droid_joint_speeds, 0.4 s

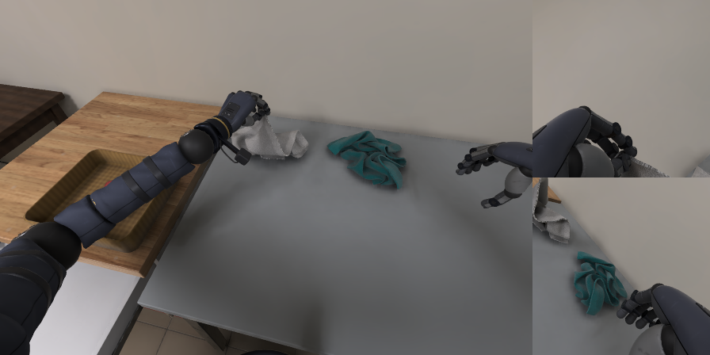R joints 34 98 -36 122 80 -40 20, 477 -376 982, 17 5 -98, 95 25 17, 59, tips 15 10 125, 21 84 126, 4 84 126, -12 85 122, -27 87 109. L joints 47 34 -52 95 -1 -20 55, 694 69 976, 70 -39 -60, -52 29 -80, 0, tips 17 -48 121, 28 -54 125, 5 -53 125, -13 -49 122, -28 -51 110. Torso joints 642. Base. Head 5 48. Camera 129 7 1352, 67 6 -74, 9 -100 0

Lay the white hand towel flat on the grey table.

[0.00, 0.00, 0.00, 0.00, 0.00, 0.00, 0.00, 0.38, 0.000, 0.000, 0.000, 0.000, 0.000, 0.000, 0.000, 0.000, 0.000, 0.000, 0.000, 0.000, 0.000, 0.000, 0.000, 0.40, 0.32, -0.33, 0.12, 0.53, -0.04, -0.06, 1.00, 0.000, 0.000, 0.000, 0.000, 0.000, 0.000, 0.000, 0.000, 0.000, 0.000, 0.000, 0.000, 0.000, 0.000, 0.000, 0.000, 0.000, 0.000, 0.000, 0.00, 0.00]
